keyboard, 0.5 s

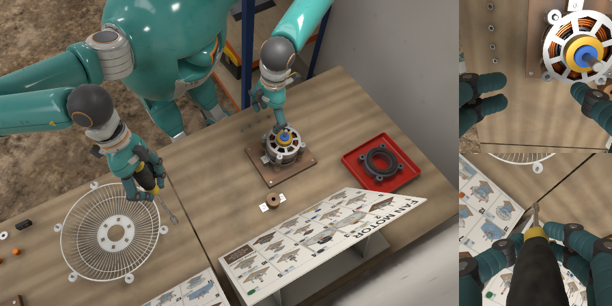R -185 669 270, 24 94 -25, 26 19 95, 15, tips 0 -17 145, 12 15 146, -12 16 146. L 81 767 514, -2 100 -1, 49 0 -87, 60, tips 0 43 143, 12 -33 134, -12 -33 134. Base. Camera 930, -2 88 47, 100 3 0

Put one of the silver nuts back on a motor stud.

R> x15 L> a51 f30 w39 l1 x28 thumb 0 -14 -12 index 0 11 0 middle 0 11 0
